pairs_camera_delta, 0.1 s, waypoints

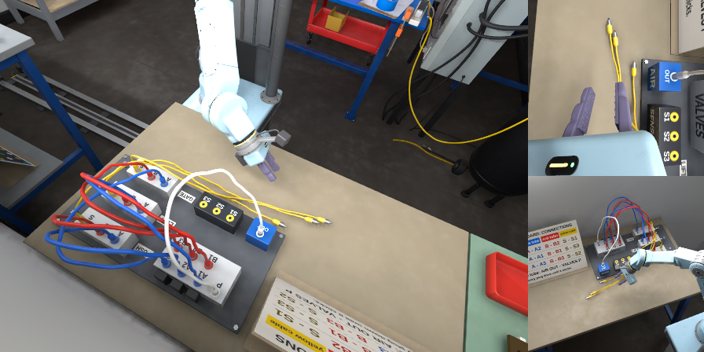R 19 -2 673, 54 73 41, -23 60 -77, 31. Camera 665, 9 -56 -82

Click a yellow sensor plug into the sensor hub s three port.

position x=+24 y=+24 z=+4 rotation rx=+3.7 ry=+8.5 rz=+1.9
